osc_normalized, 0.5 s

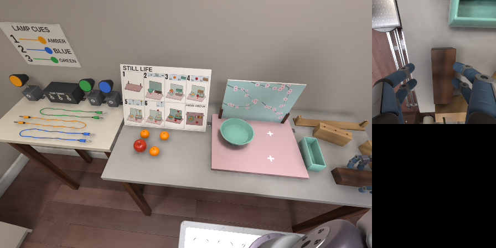R 524 -434 71, 0 0 -100, 100 -4 0, 76, tips 18 -46 147, 18 46 147, -18 46 147, -18 -46 147. Base. Camera 194 198 703, 64 7 -77, 10 -99 0

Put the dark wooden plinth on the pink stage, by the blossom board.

[0.064, -0.126, -0.005, 0.002, 0.001, 0.013, -0.22, 0.000, 0.000, 0.000, 0.000, 0.000, 0.000, 0.000, 0.000, 0.000, 0.000, 0.000, 0.000, 0.000, 0.000, 0.000]
